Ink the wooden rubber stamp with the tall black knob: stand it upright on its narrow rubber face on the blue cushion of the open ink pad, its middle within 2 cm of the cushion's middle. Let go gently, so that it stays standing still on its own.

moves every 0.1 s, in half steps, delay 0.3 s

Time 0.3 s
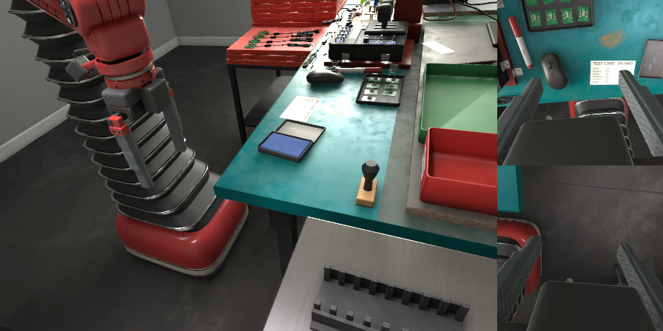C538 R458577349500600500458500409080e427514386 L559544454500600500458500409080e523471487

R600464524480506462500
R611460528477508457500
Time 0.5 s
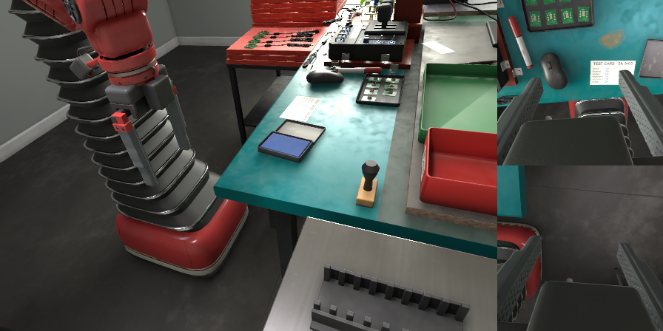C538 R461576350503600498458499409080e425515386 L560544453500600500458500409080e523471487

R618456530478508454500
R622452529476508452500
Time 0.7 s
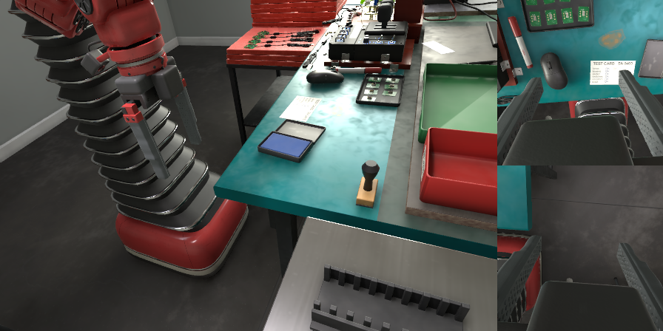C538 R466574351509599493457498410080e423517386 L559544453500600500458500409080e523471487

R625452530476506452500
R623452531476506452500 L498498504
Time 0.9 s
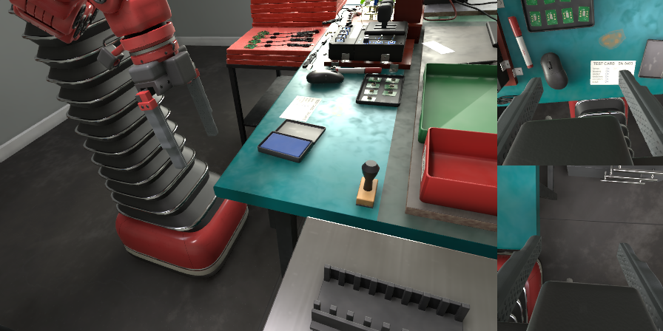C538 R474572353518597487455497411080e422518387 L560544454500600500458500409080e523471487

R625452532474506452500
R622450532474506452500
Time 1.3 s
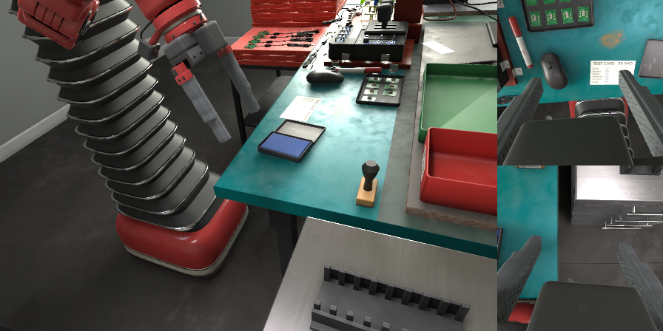C538 R493565356539588475451497413080e422521391 L559544453500600500458500409080e523471487

R608452528477506457500
R596458525478506461500
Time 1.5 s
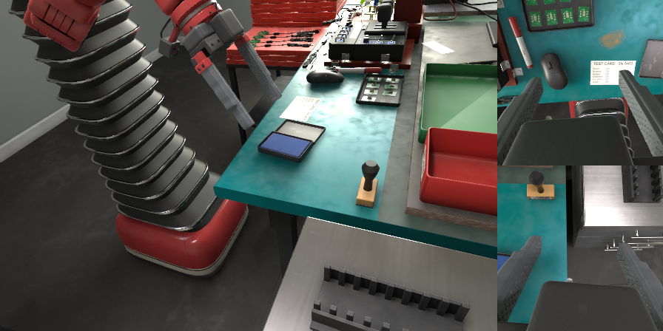C538 R502562359548581468449497414080e424523394 L560544454500600500458500409080e523471487

R583460523481506467500 L497496503
R568468520484504471500
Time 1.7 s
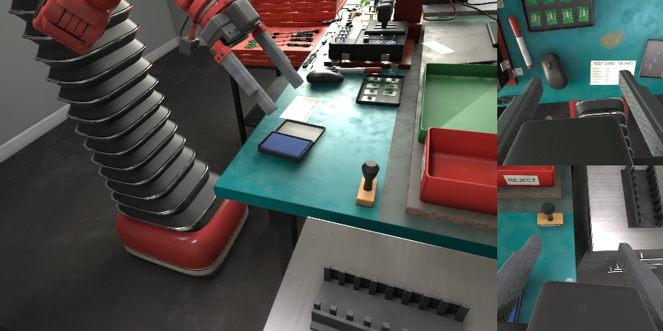C538 R511558361557573462447498415080e427526397 L560544454500600500458500409080e523471487

R555472517485504476500
R537482511489502483500
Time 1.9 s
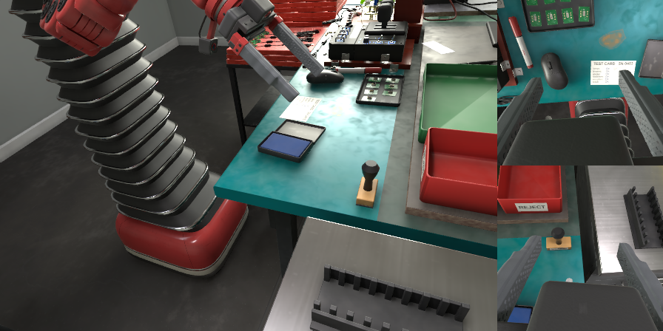C538 R519555363564565458445499416080e429529400 L560544454500600500458500409080e523471487

R522486508
hold
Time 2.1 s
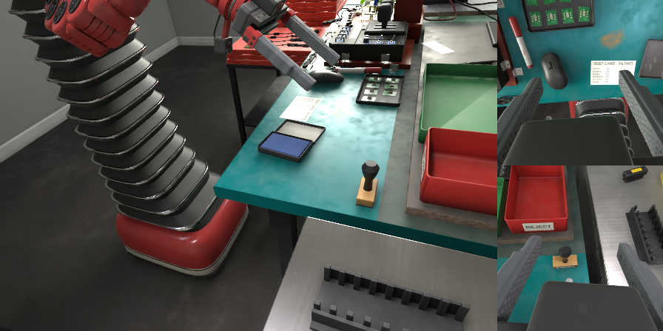C538 R525552364568558454444499417080e432531403 L560544454500600500458500409080e523471487

hold
hold
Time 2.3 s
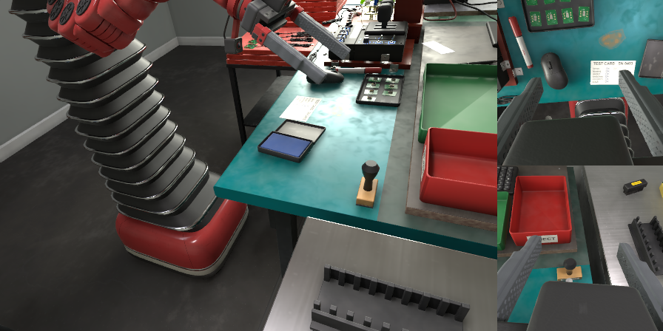C538 R528551365570552452443500418080e434532405 L560544454500600500458500409080e523471487

hold
hold
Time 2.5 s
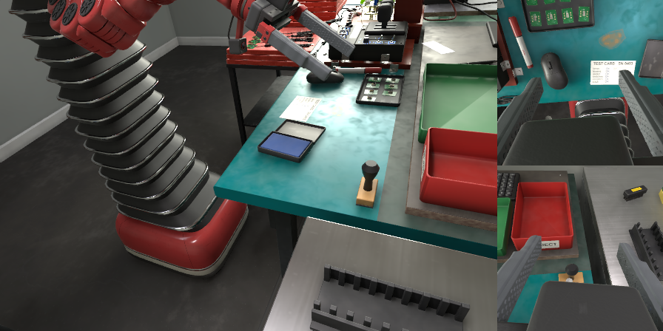C538 R530550365571551451443500418080e434533405 L560544454500600500458500409080e523471487

hold
R498494501
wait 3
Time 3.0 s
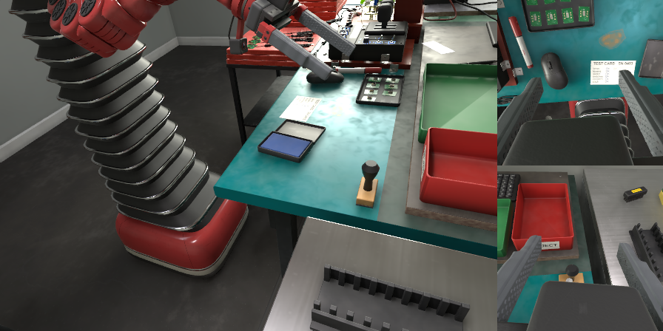C538 R530550365571550451443500418080e434533405 L560544454500600500458500409080e523471487

hold
R497500503 L497502503
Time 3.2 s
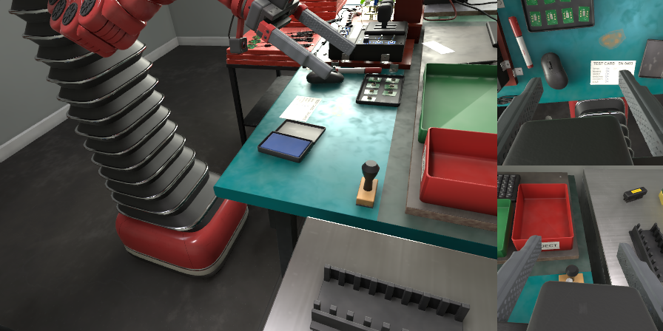C538 R530550365571550451443500418080e434532405 L560544454500600500458500409080e523471487

R497510503e503514503 L497510503e502514496
R497524503e503528503 L497524503e502526496
R498540501e504542502 L497540503e502542496
R498554501e503554503 L498554501e502554496
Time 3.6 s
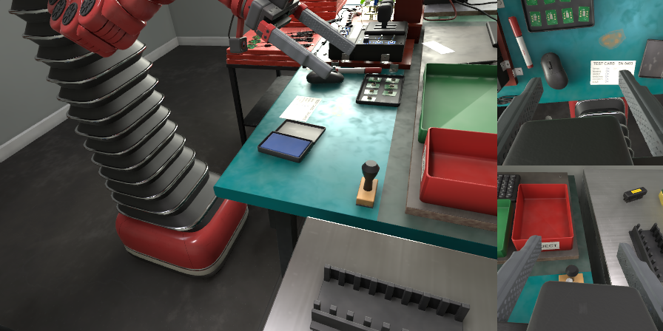C538 R530550365571550451443500418080e434532405 L560544454500600500458500409080e523471487

R501558502e503558503 L498560501e502558496
R500560503e503560503 L497560503e502560496
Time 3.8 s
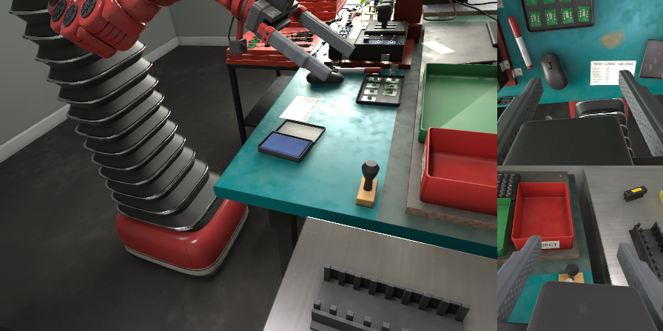C538 R529551365571550451443500418080e434534406 L559546454500600500458500409080e523472487

R500554503e503558500 L497556503e500558497
R498556501e503560500 L497556503e502562499
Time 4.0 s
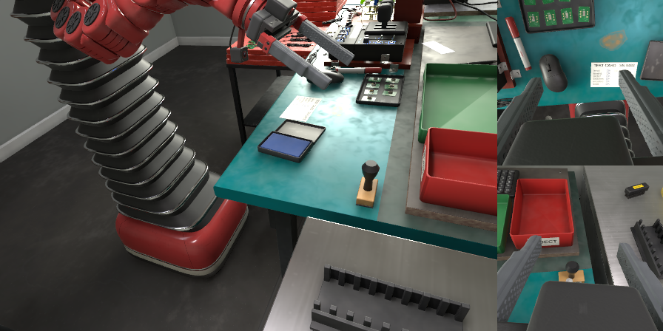C538 R529555365571550451443500418080e434537406 L559549454500600500458500409080e523476487

R498556501e503560500 L498558504e502562499
R498556501e503560500 L498556504e502562499
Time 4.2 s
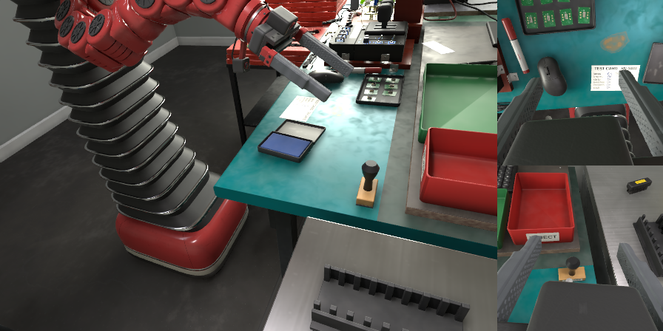C538 R530560365571550451443500418080e434542406 L560554454500600500458500409080e523480487

R498556501e503560500 L498556504e500560497
R498558501e503564500 L497558503e502564496
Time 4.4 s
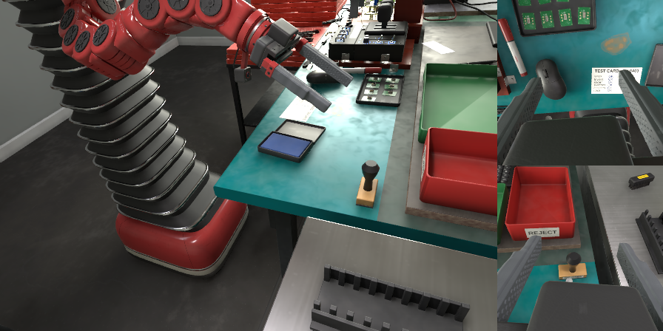C538 R530563366571550451443500418080e434546406 L560558454500600500458500409080e523485487

R498560501e503564500 L497560503e502564496
R498562501e503566500 L497562503e502566496
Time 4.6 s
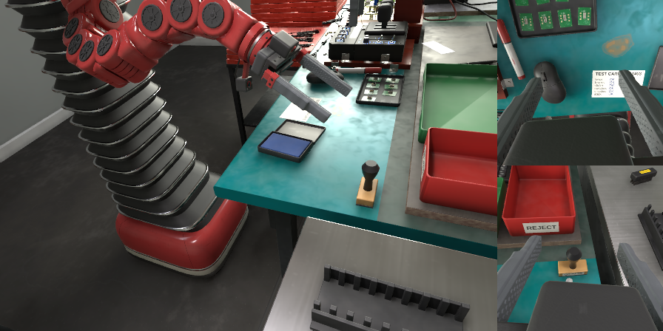C538 R530569366571550451443500418080e434551406 L560563454500600500458500409080e523489487

R498562501e503564500 L498562501e502566496
R498558501e503564500 L498560501e500564497
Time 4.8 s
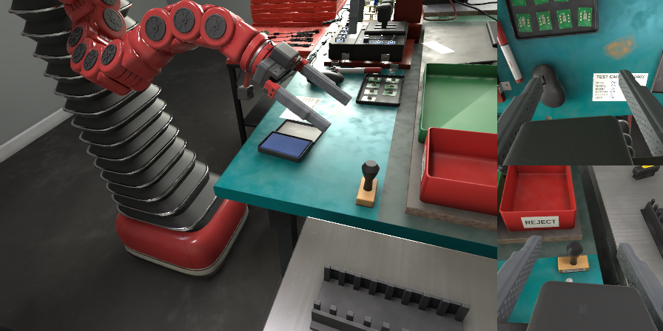C538 R530572366571550451443500418080e434555406 L560567454500600500458500409080e523494487

R498558501e503564500 L497560503e500566497
R498558501e503564500 L497558503e500564497
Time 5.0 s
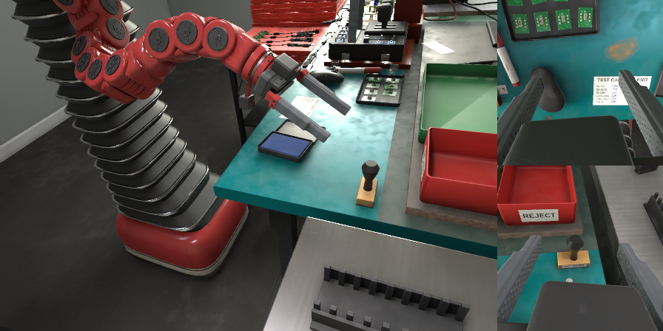C538 R530577366571550451443500418080e434560406 L560571454500600500458500409080e523499487

R498552501e504560499 L497552503e500562497
R498542501e504550499 L498542501e500550497
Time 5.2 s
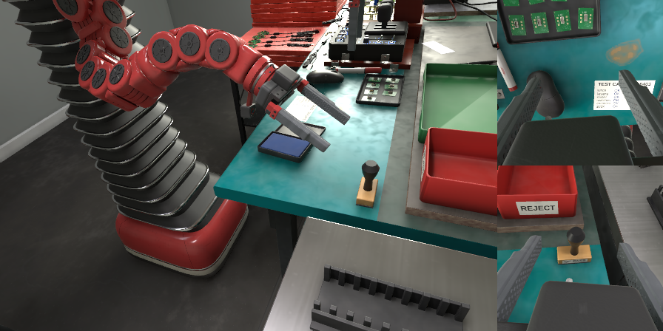C538 R530583366571550451443500418080e434565406 L560578454500600500458500409080e523503487

R498526501 L498526501e500532497
Re503518500 Le500518497
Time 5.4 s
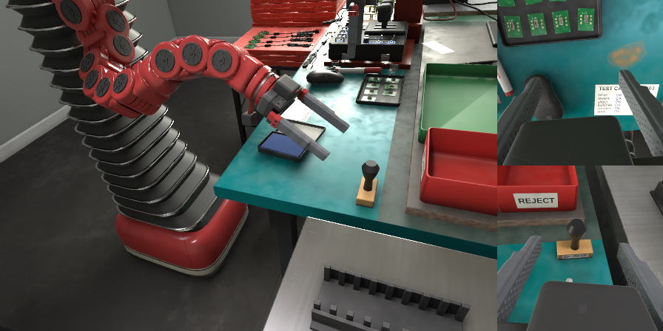C538 R530588366571550451443500418080e434570406 L560582454500600500458500409080e523508487

L497504503
hold
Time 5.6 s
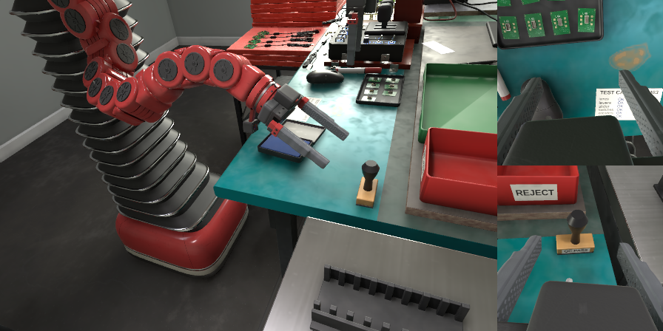C538 R530592366571550451443500418080e434574406 L560586454500600500458500409080e523512487

hold
hold
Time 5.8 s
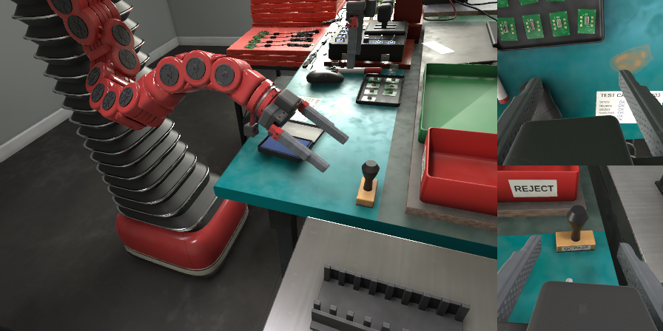C538 R530593366571550451443500418080e434576405 L560588454500600500458500409080e523514487

hold
R500498500
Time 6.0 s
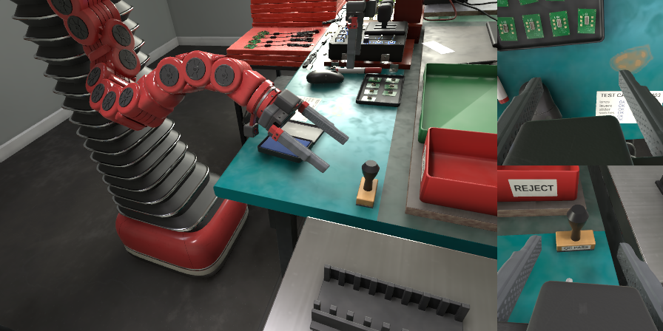C538 R530593366571550451443500418080e434576405 L560588454500600500458500409080e523514487

R511502494
R524504485502500499490
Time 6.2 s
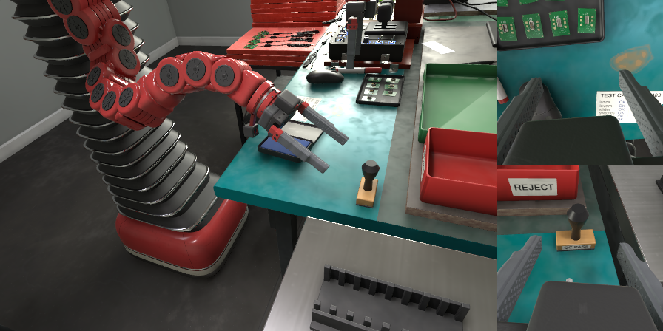C538 R530593366571550451443500418080e434576406 L560588454500600500458500409080e523514487

R544510475
R556516464500502497478
R565520462
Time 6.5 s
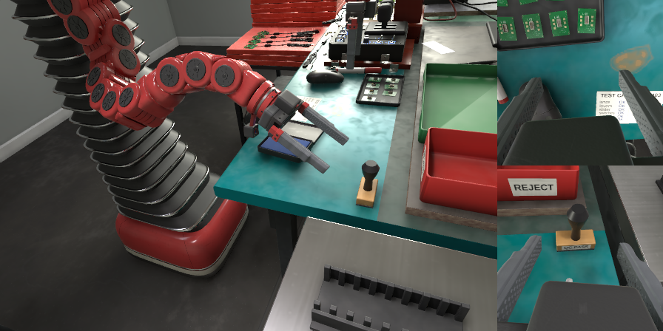C538 R530594365571550451443500418080e435576406 L560588454500600500458500409080e523514487

R564522461499502498491
R559520468
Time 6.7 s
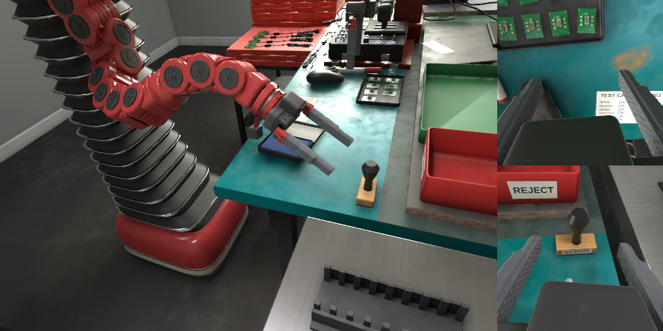C538 R532594364571550451444500417080e437576406 L559588454500600500458500409080e523514487

R547522472
R535518479
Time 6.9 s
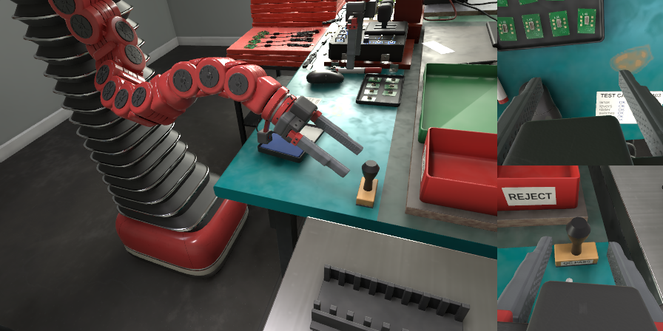C538 R537596360571550451443501418058e442576406 L560588454500600500458500409080e523515487

R526512484
R514510491
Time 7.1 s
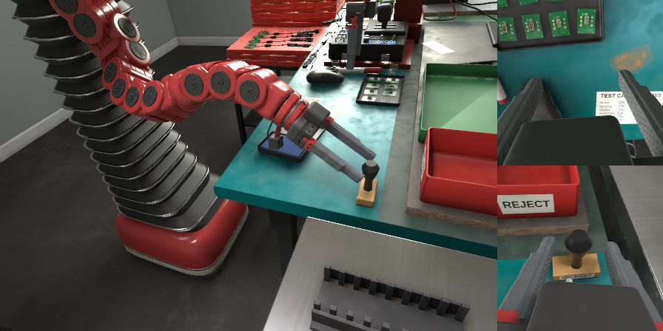C538 R543598358572550451443501418053e448576407 L560588454500600500458500409080e523514487

hold
hold
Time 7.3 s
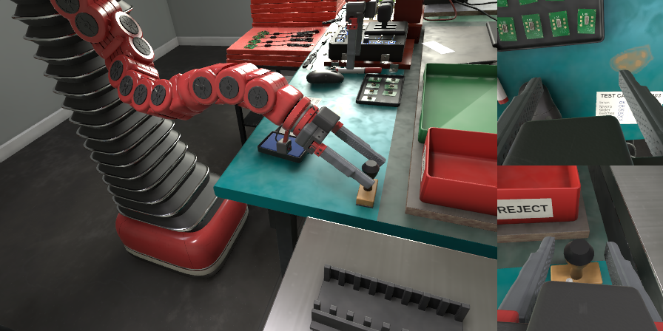C538 R545599356572550451443501418053e452576408 L560588454500600500458500409080e523514487

hold
R500496500500500500500
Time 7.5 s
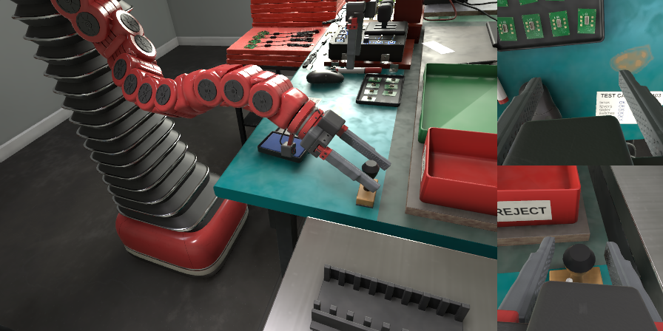C538 R547600354572550451443501418053e454576409 L560588454500600500458500409080e523514487

hold
hold
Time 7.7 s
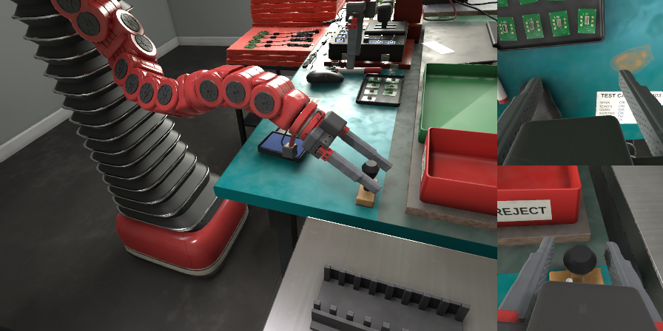C538 R548601354571550451443501418053e454576409 L560588454500600500458500409080e523514487

hold
R498498501500500500460
R498498501500500500460
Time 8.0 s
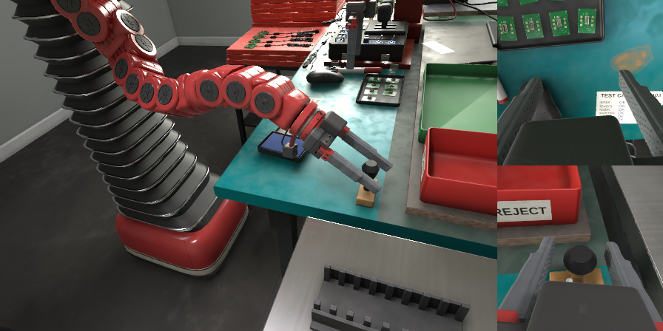C538 R548601354571550451443500418053e454576409 L560588454500600500458500409080e523514487

R498498501500500500460
R498496501500500500465
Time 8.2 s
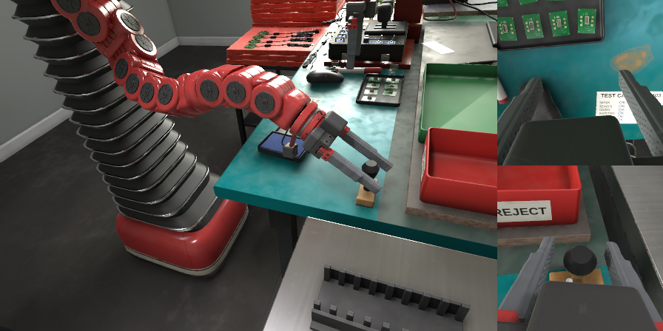C538 R548601354571550451443501418053e454576409 L560588454500600500458500409080e523514487

hold
hold
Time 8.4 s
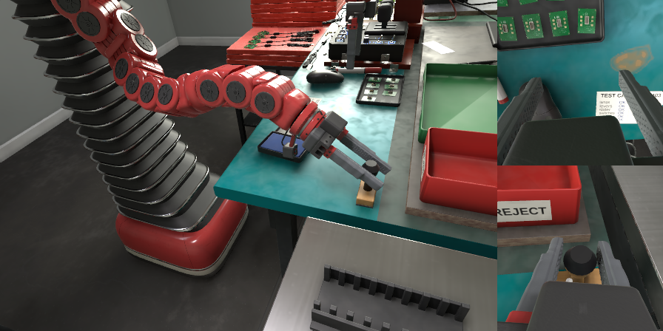C538 R548601354571550451443500418030e454576409 L560588454500600500458500409080e523514487

R498494501
R497486503
R497474503
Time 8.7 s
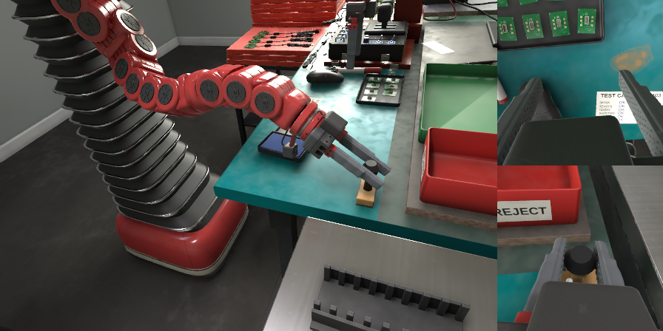C538 R548601354571550451443500418028e454576409 L560588454500600500458500409080e523514487

R495460504
R494450505
R492448509
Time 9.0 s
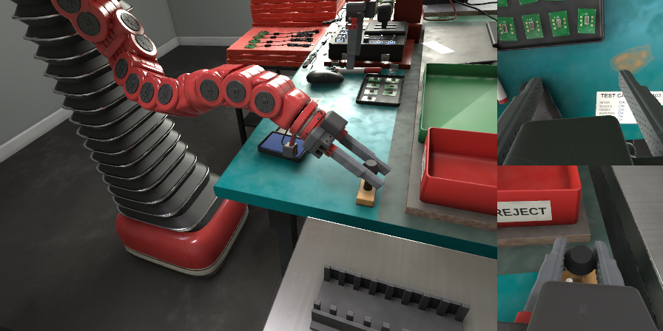C538 R548600354571550451443500418028e454576409 L560588454500600500458500409080e523514487

R492454512
R495468509
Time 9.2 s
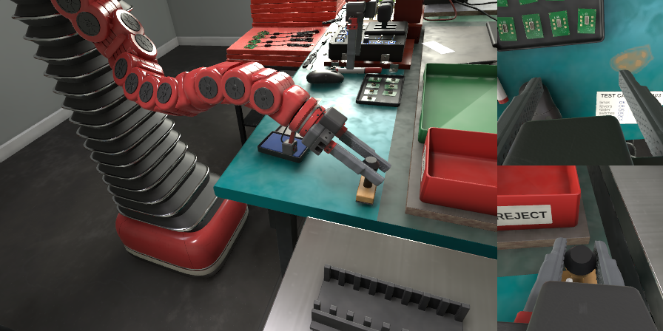C538 R548598354571550451443500418028e454575408 L560588454500600500458500409080e523514487

hold
R497492503
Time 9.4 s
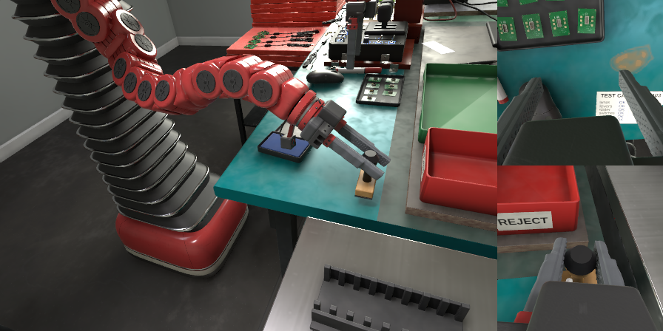C538 R547594355571550451443500418028e454573408 L560588454500600500458500409080e523514487

hold
hold
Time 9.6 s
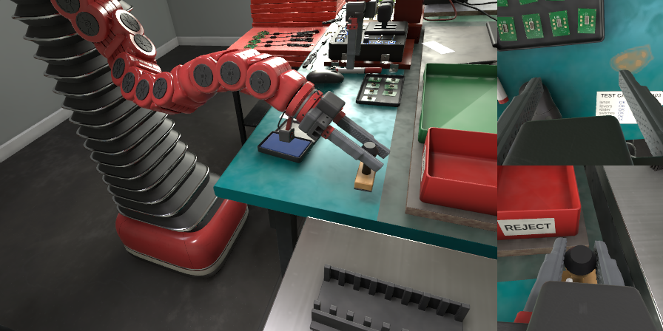C538 R547591356571550451443500418028e453572407 L560588454500600500458500409080e523514487

hold
R492492512500494500500
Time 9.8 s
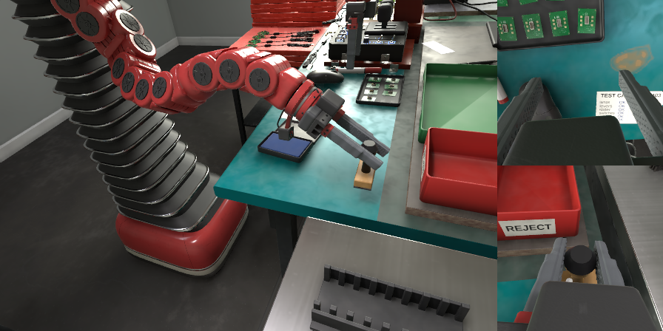C538 R547591356571550451443501418028e453572407 L560588454500600500458500409080e523514487

R485490525500488500500
R473486540500480500500
R468486552499472498500
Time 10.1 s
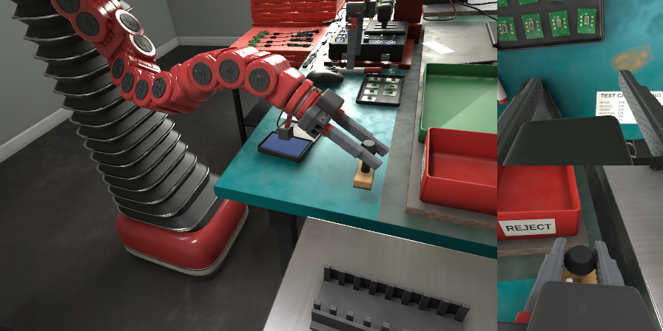C538 R546591356571550451443501418028e453572407 L560588454500600500458500409080e523514487

R461490560500462500500
R459492567500454500500
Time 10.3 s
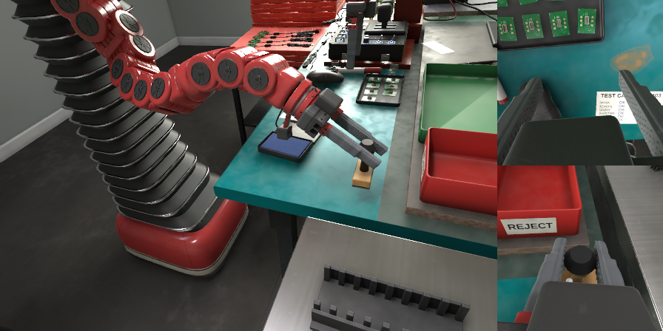C538 R546591357572550452444500417028e452572407 L560588454500600500458500409080e523515487

R458494568501450502500
R457492571502448499500
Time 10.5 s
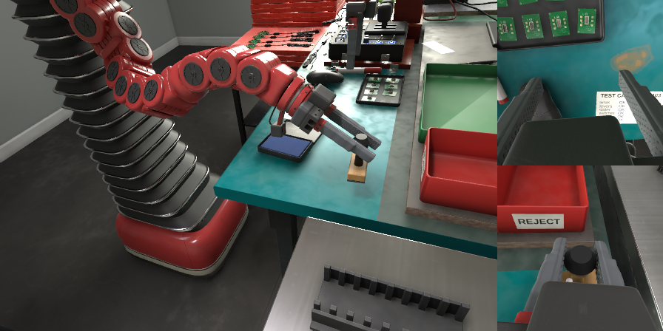C538 R544589360575550456449500414028e448573405 L560588454500600500458500409080e523514487

R458494568502446499500
R458494568502446499500
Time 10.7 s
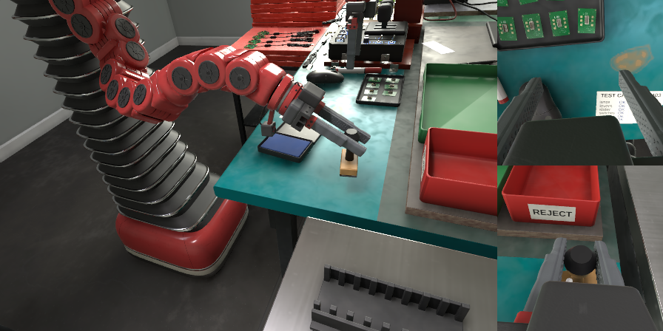C538 R541589365579550463458500409028e442574403 L560588454500600500458500409080e523514487

R459492567502444499500
R459494567500444500500
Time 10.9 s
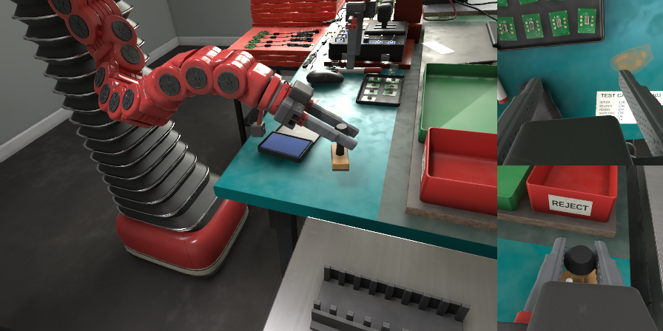C538 R538589370583550474470500405028e437574401 L560588454500600500458500409080e523514487

R458496568500444500500
R458494568500446500500
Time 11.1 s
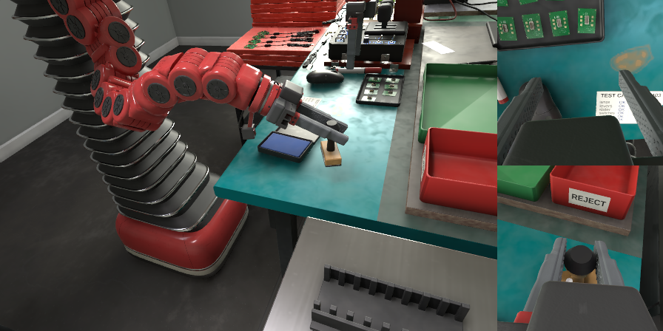C538 R535589374585550482480500402028e433576399 L560588454500600500458500409080e523515487

R456496569500446500500
R453496569500446500500
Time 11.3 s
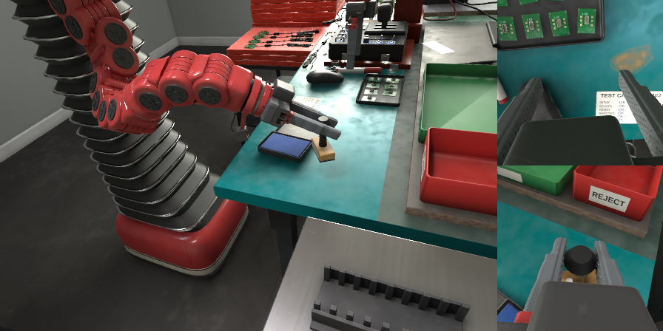C538 R532588380586550497497501400028e431577397 L560588454500600500458500409080e523515487

R452502570502446499500
R450504569502448499500e496504483
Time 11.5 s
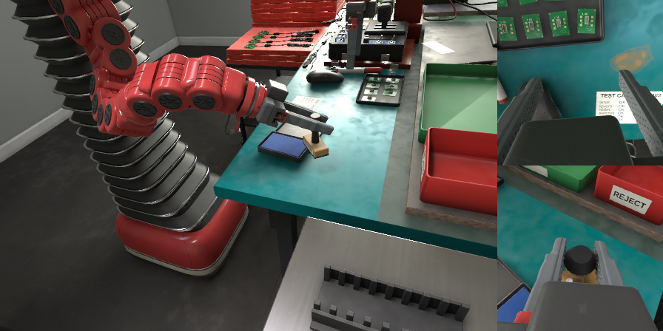C538 R529589384586550509510500401028e429577396 L560588454500600500458500409080e523515487

R452508568502454499500e496506488
R454512564500460500500
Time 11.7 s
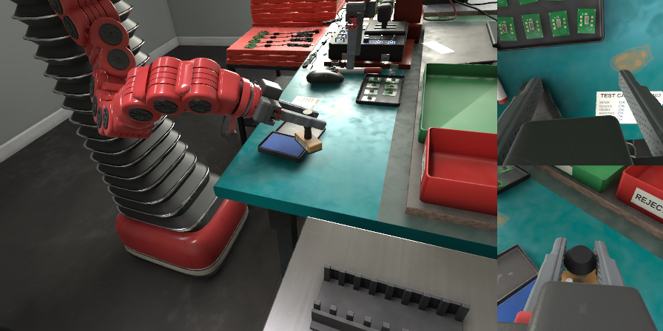C538 R526588388585550518520500402028e428578394 L560588454500600500458500409080e523515487

R459518557500468500500
R462526549500474500500
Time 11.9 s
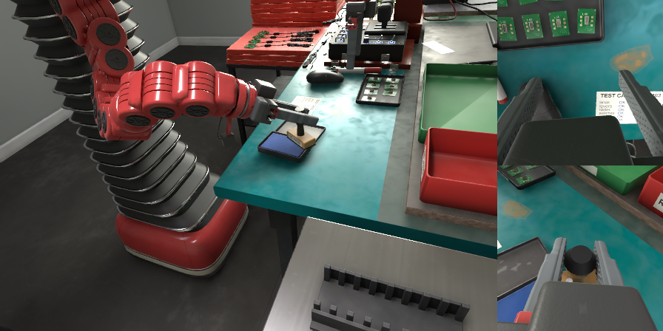C538 R522589394581550531536500407028e428579393 L560588454500600500458500409080e523515487

R471528537
R481526524500490500500
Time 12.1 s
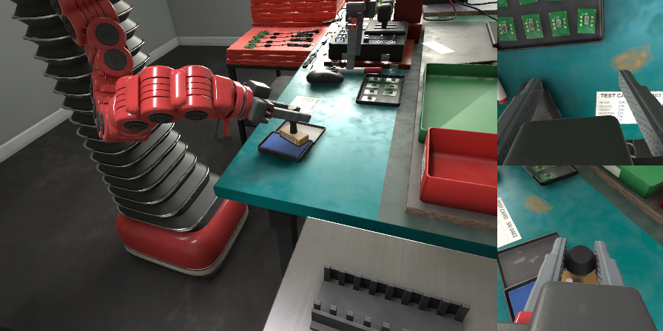C538 R519589398578550538544500410028e427579392 L560588454500600500458500409080e523514487

R490518513
hold
